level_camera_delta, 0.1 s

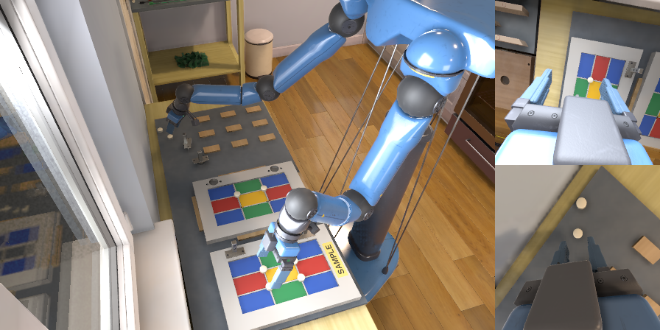R -336 1071 1254, -38 91 18, 42 0 91, 38. L 44 914 502, -32 92 -23, -29 14 95, 94. Base. Camera 1152, -1 72 69, 100 1 0

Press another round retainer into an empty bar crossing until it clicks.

R500501500 L500500500
